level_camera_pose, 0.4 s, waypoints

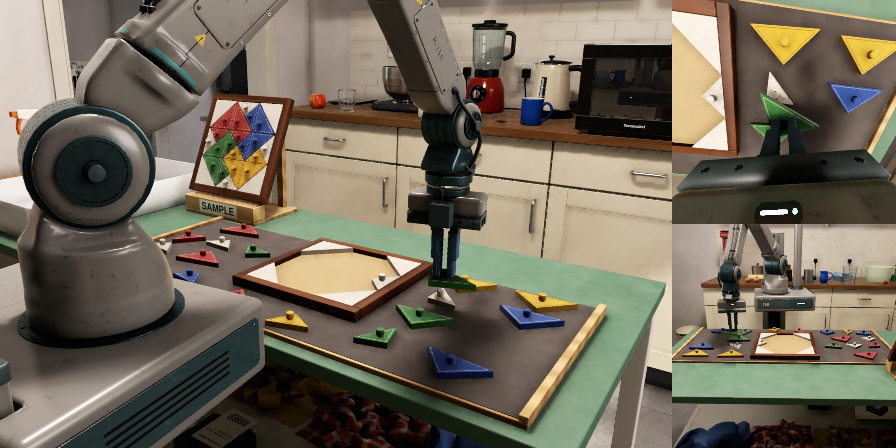R 167 339 874, 0 100 -1, 91 -1 -41, 10. Base. Camera 423, 0 29 96, 100 0 0
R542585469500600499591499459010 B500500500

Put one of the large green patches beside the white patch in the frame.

R524585499500600499577499437000
